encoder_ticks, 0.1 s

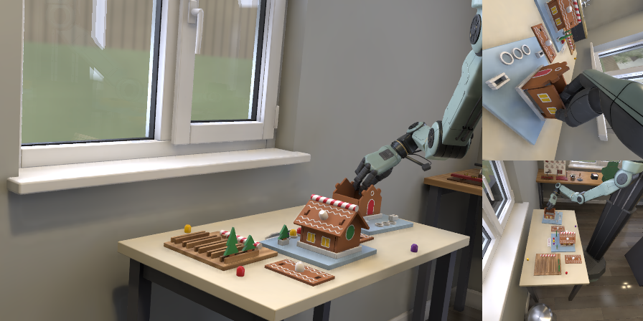R joints 88 41 51 50 -100 -141, 274 -609 96, 44 -33 -84, 67 74 5, 2, tips 19 45 148, 30 65 150, 8 65 149, -13 51 67. Torso joints 688. Base. Camera 524 1464 501, 8 -98 -17, -99 -9 8
3048,2511,2630,2618,910,443,2,19,45,148,30,65,150,8,65,149,-13,51,67,688,0,0,2048

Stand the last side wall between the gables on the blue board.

3048,2512,2625,2617,913,440,0,21,59,144,29,57,147,8,59,146,-13,51,68,688,0,0,2048
